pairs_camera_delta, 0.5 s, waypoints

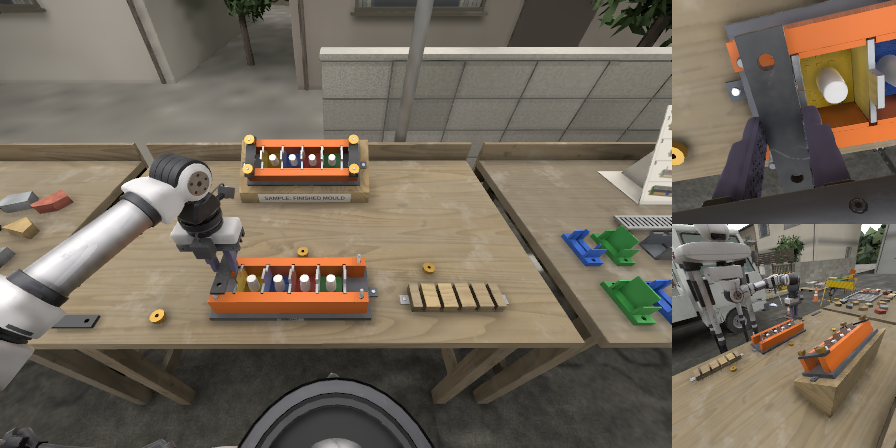R -236 87 560, -1 71 71, 100 -1 2, 27. Base. Head 0 45. Camera 572, 0 -71 -71

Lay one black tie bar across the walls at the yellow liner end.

position x=+2 y=+2 z=+1 rotation rx=+0.0 ry=+1.0 rz=+0.7 grip=-11 | base forward=+0 left=+0 turn_left=+0.0
